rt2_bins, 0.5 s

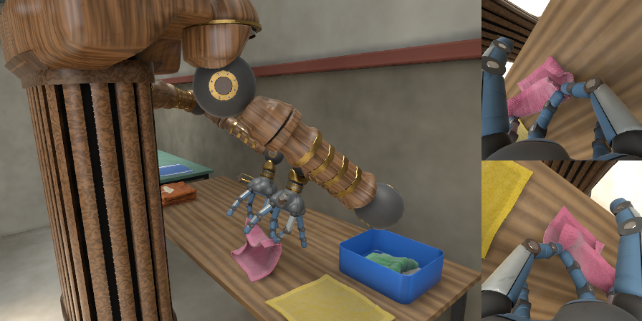R 444 -20 124, -41 11 -91, 34 94 -4, 1, tips 0 -11 176, 115 0 177, -1 9 175, -129 0 171. L 496 158 123, -47 -1 -89, 13 99 -8, 0, tips 0 12 175, 116 0 177, -1 -8 173, -129 0 171. Base. Camera -314 -770 649, 62 76 -22, 77 -64 -4

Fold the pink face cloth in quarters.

0 128 128 130 128 128 129 255 128 128 128 128 128 128 128 128 128 128 128 128 128 129 130 128 128 128 255 128 128 128 128 128 128 128 128 128 128 128 128 128 128 128
